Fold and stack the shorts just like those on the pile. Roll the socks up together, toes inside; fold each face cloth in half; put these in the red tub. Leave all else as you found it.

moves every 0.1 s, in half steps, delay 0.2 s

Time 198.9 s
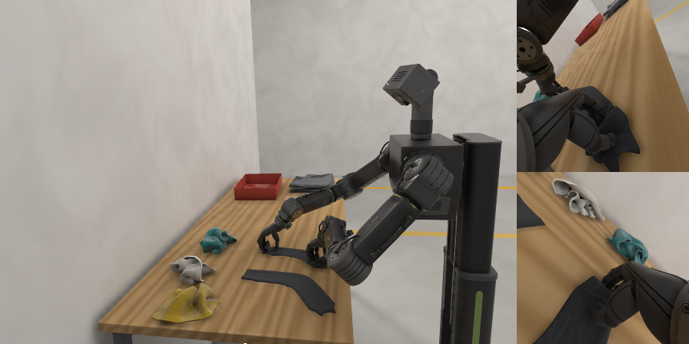C512 R502658618497600500402497522033t513519604i518563605m504566605r489564602l477566592e593605646 L549658584499600503543503410034t513481604i518435605m503433605r490435602l477433592e553612487

Rt500501500i500499500m500497500r500495500l500495500 Lt500510501
Rt499500500r500496500l500496500 Lt500509500
R500504500t499499500r500498500l500498500 Lt500501500r500504500l500504500
Rt499496501i500501500r500502500l500502500 Lt501493500i500503500m500502500r500505500l500505500
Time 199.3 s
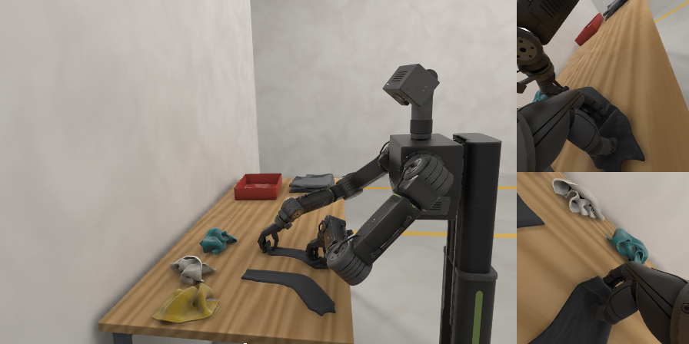C512 R502658618497600501402497522027t513523603i518561605m504563605r489559602l477561592e593605646 L549658584499600502543503410042t512487604i518433605m503432605r490433602l477431592e553612487

Rt499493501i500503500m500501500r500505500l500505500 Lt501486499i500506500m500503500
Rt499492501m500502500r500506500l500506500 Lt501484498i500507500
Rt499491501 Lt501486497i500506499m500504499r500502500l500502500
Rt500491501i500501500 Lt501494499m500504500r500503500l500503500
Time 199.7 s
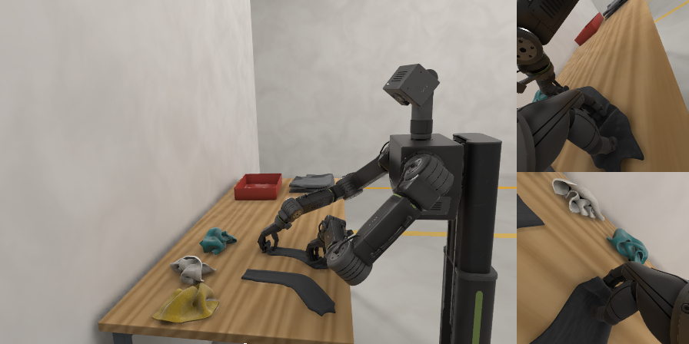C512 R501658618497600501402497521031t513520604i518563605m504564605r489563602l477565592e593605646 L549658584499600502543503410030t513479604i518437605m504435605r490438602l477436592e553612487

Rt500496501i500498500m500498500r500498500l500498500 Lt500499500i500503500m500504500r500504500l500504500
R504506499t500502500m500499500r500494500l500496500 Lt500503501i500501500m500502500
Rt500509499i500496500m500498500l500495500 Lt500504501r500503500l500503500
Rt501513497i500494499m500498499 L501504499m500501500
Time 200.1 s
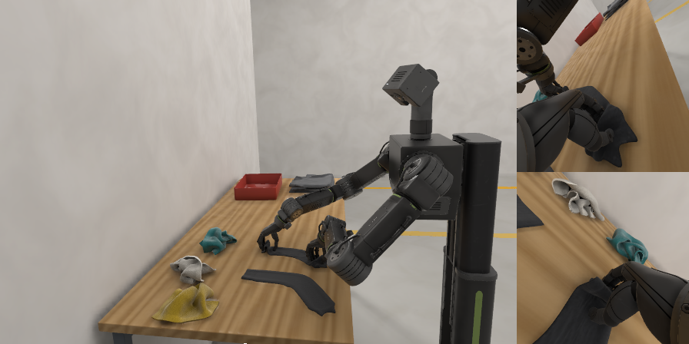C512 R501658618497600501402497521032t513518604i518563605m504563605r489563602l477564592e593605646 L549658584498600503543503410021t513473602i517441605m504438605r490441602l477440592e553612486

R503504500t501512498l500497500 L501506499t500504501i500499500
Rt501506499i500498500m500498500r500498500 Lr500501500
R500502500t500501501l500498500 Lt500504502i500499501
Rt499498501i500501501r500498500l500498500
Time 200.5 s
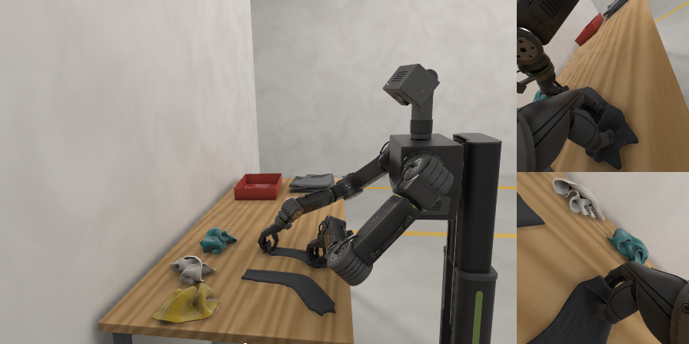C512 R502658618497600501402497522020t514527602i518558605m504561604r489558602l477560592e593605646 L549658584498600503543503410023t513474603i517440605m503438605r490443602l477442592e553612487

R500504500t499499501m500499500r500498500l500497500 Lt500500501i500501500m500502500
Rt499498501r500498500 Lt500496499i500504499m500503500r500501500l500501500
Rt500503500i500497499m500498500r500498500 L500506497t500493498i500506499m500504500
Rt500508498i500495499m500496500l500499500 L500504497t501492498i500506499m500504500l500502500
Rt501509498i500494499l500499500 Li500505499m500504499r500501500
Rm500497499r500499500l500498500 L503504497t501496499i500505499m500504499r500502500l500502500
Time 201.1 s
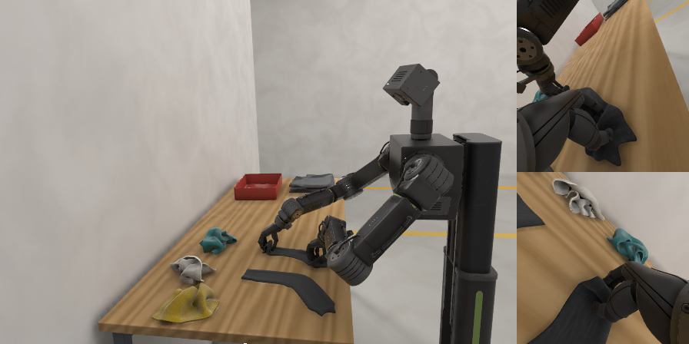C512 R502658618497600501402497521018t513527603i518556605m504559605r489555602l477557592e593605646 L549658584498600503543503410014t513469602i517443605m503441605r490445602l477443592e553612487

R500502500t500508498i500497499m500497499r500498500l500498500 L503506497t500497499l500502500
Ri500497499r500497500l500498500 Lm500503500r500502500
R500502500m500498500l500498500 Li500504500m500503500
R500504500t500506498m500498500 Ll500501500
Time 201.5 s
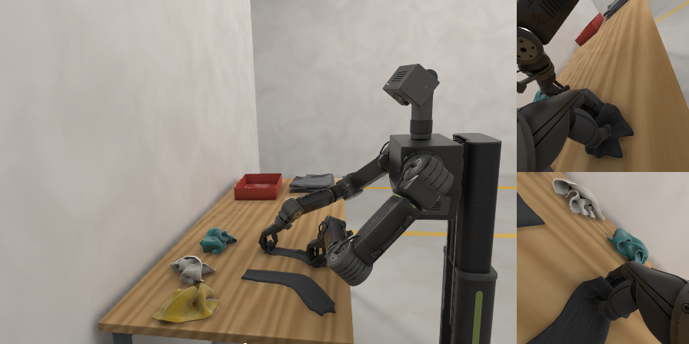C512 R502658618497600501402497521008t514533602i518552604m504555604r489553602l477555592e593605646 L549658584498600503543504410008t514465601i517445604m503443604r490447602l477445592e553612486

Rr500499500 Lt500498500i500504499m500503500r500501500l500501500
Ri499498500r500499500l500499500 Li500505499m500503500l500502500
Rm500499500 Lt500498500r500502500
Rr500499500 Lm500503500
Rm500499500r500499500l500499500 Lt500498500i500505499r500502500l500501500
Rt500506499i500498500 Lt500497499l500501500
Rm500499500r500499500 Li500505499m500503500l500502500
Rt500507498m500498500r500499500l500499500 Lr500501500
Ri500497499r500498500l500498500 Li500505499
Rt500507498m500498500 Lm500503499r500501500
